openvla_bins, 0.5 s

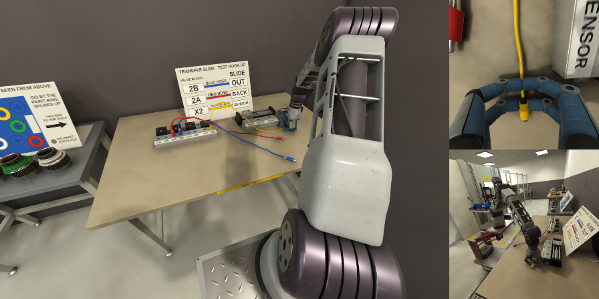R 356 -117 864, 1 69 72, -26 -70 67, 0, tips 18 -5 127, 18 3 127, -18 12 128, -18 -13 128. Base. Head -17 46. Camera 532, 0 -70 -72

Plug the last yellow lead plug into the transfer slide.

127 112 112 132 126 140 0 128 129 129 128 128 128 128 128 129 128 128 128 128 128 128 128 128
